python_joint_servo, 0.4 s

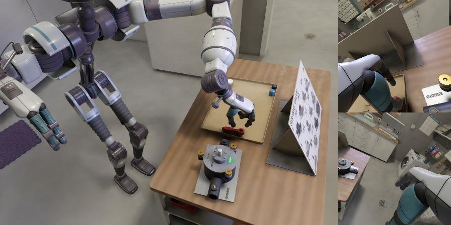R joints 103 94 -42 126 -88 88 -146, 496 -455 1293, 0 0 -100, 100 0 0, 119, tips 21 -14 152, 30 130 154, 6 130 155. L joints 120 40 -113 104 52 -78 110, 776 179 914, 0 -2 -100, -82 -57 1, 21, tips 22 -28 153, 22 -86 154, 8 -54 92. Torso joints 464. Base. Camera 1124 -569 1795, -52 49 -69, 76 64 -12
right.servo_j([1.798, 1.643, -0.733, 2.206, -1.535, 1.529, -2.555])
right.gripper.move(0.119)
right.move_thumb(0.021, -0.014, 0.152)
right.move_index(0.030, 0.130, 0.154)
right.move_middle(0.006, 0.130, 0.155)
left.servo_j([2.092, 0.693, -1.970, 1.822, 0.904, -1.368, 1.912])
left.gripper.move(0.021)
left.move_thumb(0.022, -0.028, 0.153)
left.move_index(0.022, -0.086, 0.154)
left.move_middle(0.008, -0.054, 0.092)
torso.move(0.464)
base.move(0.000, 0.000, 0.000)

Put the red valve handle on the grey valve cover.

right.servo_j([1.796, 1.645, -0.735, 2.207, -1.535, 1.526, -2.555])
left.servo_j([2.043, 0.643, -1.931, 1.728, 1.044, -1.638, 2.266])
left.gripper.move(0.022)
left.move_thumb(0.021, -0.029, 0.153)
left.move_index(0.022, -0.087, 0.155)
left.move_middle(0.008, -0.055, 0.093)
torso.move(0.465)
